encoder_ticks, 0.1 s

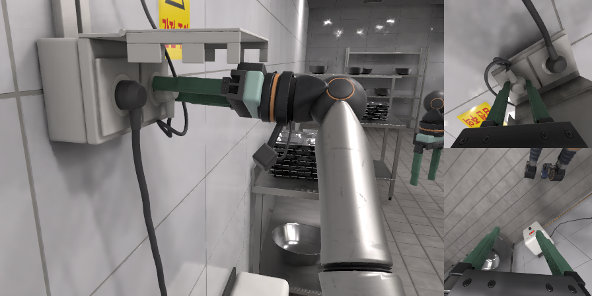R joints 139 28 -126 68 -48 100 -151, 482 -234 1153, 0 0 -100, 0 100 0, 80. L joints 154 73 -99 94 -142 80 -166, 418 583 1452, 72 69 4, -64 64 42, 34. Torso joints 298. Camera -30 747 1494, 84 -47 -26, -49 -87 1
3631,2366,617,2817,1497,3182,334,80,3801,2879,924,3114,432,2955,164,34,298

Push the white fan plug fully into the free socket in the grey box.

3624,2357,617,2805,1497,3183,332,80,3784,2876,917,3079,425,2914,163,0,298
